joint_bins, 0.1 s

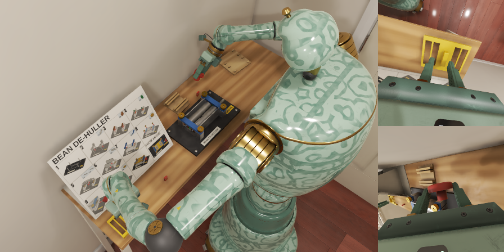R joints 55 39 -66 89 97 -67 54, 510 -124 101, 18 53 -83, 11 -85 -52, 52. L joints 16 85 -43 102 98 -72 -143, 319 502 63, 0 0 -100, 0 100 0, 31. Torso joints 434. Base. Camera -138 708 1286, 36 -42 -83, -76 -65 0

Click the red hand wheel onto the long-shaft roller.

131 129 125 134 125 120 109 101 128 128 128 128 128 128 128 73 128 128 128 128
